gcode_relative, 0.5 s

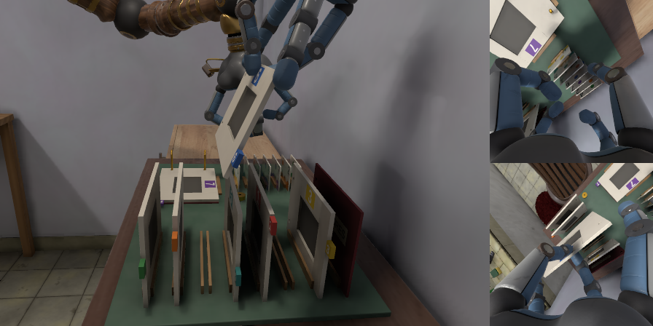R 695 -169 1181, -42 -1 -91, 91 0 -42, 0, tips 0 -9 178, 116 0 176, 0 10 178, -122 0 175. L 739 128 1013, 19 0 -98, -1 100 0, 73, tips 0 57 187, 34 0 132, 0 -35 153, -34 0 132. Base. Camera 613 -627 1217, 13 93 -34, 99 -12 5

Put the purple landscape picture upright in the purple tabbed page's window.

T1 G91 G1 X0.4 Y-0.1 Z-0.2
T2 G91 G1 X51.5 Y-0.5 Z-31.1 A0.0 B0.0 C0.0 S91.6
T2 M100 (thumb) 0.0 7.6 -4.3
T2 M100 (middle) 0.0 -4.9 8.2
